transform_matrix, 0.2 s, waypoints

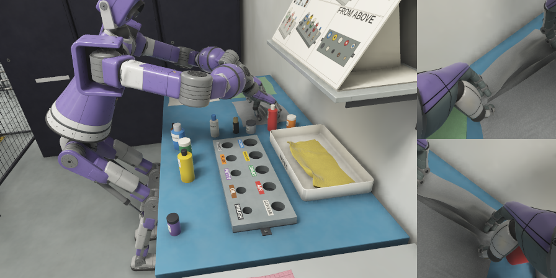R 626 -101 14, 0 0 -100, 100 2 0, 37, tips 16 28 123, 21 74 125, 4 87 125, -13 76 122. L 623 80 14, 0 0 -100, -100 -2 0, 23, tips 16 -32 123, 21 -64 125, 5 -75 125, -13 -67 122. Base. Camera 326 -1164 597, 5 85 -52, 99 -11 -8
right matrix: -0.017 1.000 -0.001 0.626 1.000 0.017 -0.003 -0.101 -0.003 -0.001 -1.000 0.014; gripper: 0.037; thumb: 0.016 0.028 0.123; index: 0.021 0.074 0.125; middle: 0.004 0.087 0.125; ring: -0.013 0.076 0.122
left matrix: 0.019 -1.000 0.001 0.623 -1.000 -0.019 0.004 0.080 -0.004 -0.001 -1.000 0.014; gripper: 0.023; thumb: 0.016 -0.032 0.123; index: 0.021 -0.064 0.125; middle: 0.005 -0.075 0.125; ring: -0.013 -0.067 0.122
base: 0.000 0.000 0.000

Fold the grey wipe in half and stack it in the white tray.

right matrix: -0.017 1.000 -0.020 0.625 1.000 0.017 -0.003 -0.101 -0.003 -0.020 -1.000 0.010; gripper: 0.035; thumb: 0.015 0.024 0.125; index: 0.021 0.074 0.126; middle: 0.004 0.085 0.126; ring: -0.013 0.073 0.122
left matrix: 0.019 -1.000 -0.012 0.621 -1.000 -0.019 0.007 0.080 -0.007 0.012 -1.000 0.009; gripper: 0.006; thumb: 0.016 -0.035 0.123; index: 0.021 -0.058 0.124; middle: 0.005 -0.072 0.125; ring: -0.013 -0.064 0.122
